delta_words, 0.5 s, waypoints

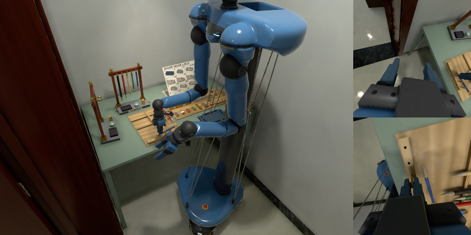R -123 974 1102, 0 100 0, -48 0 87, 11. L -100 788 737, -66 75 9, 0 -11 99, 62. Base. Camera 1851, -1 61 79, 100 1 0

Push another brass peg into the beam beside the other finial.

R left 138 up 103 away 62 tipnear 14 cw 5 tipleft 28 close 10 L right 0 close 1 B500500500
